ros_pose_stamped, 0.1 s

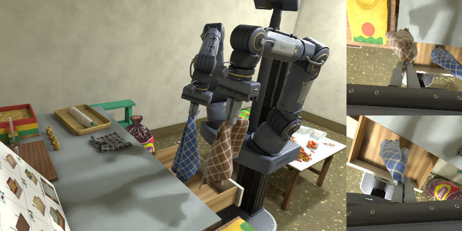R 420 3 1003, 7 -10 -99, 50 -86 12, 2. L 512 267 1118, 4 0 -100, 1 -100 0, 8. Base. Camera 1045 675 1390, -57 -72 -39, -80 59 7
right_pose: {position: {x: 0.4202, y: 0.0030, z: 1.0025}, orientation: {x: 0.963, y: 0.261, z: 0.019, w: 0.057}}
right_gripper: {position: 0.0018}
left_pose: {position: {x: 0.5122, y: 0.2674, z: 1.1178}, orientation: {x: 1.000, y: 0.003, z: 0.021, w: 0.001}}
left_gripper: {position: 0.0085}
base: {forward: 0.0000, left: 0.0000, turn_left: 0.000}

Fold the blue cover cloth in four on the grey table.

right_pose: {position: {x: 0.4235, y: -0.0035, z: 1.0378}, orientation: {x: 0.943, y: 0.323, z: 0.027, w: 0.075}}
right_gripper: {position: 0.0000}
left_pose: {position: {x: 0.5196, y: 0.2631, z: 1.1159}, orientation: {x: 1.000, y: 0.003, z: 0.031, w: 0.002}}
left_gripper: {position: 0.0055}
base: {forward: -0.0002, left: -0.0002, turn_left: 0.000}
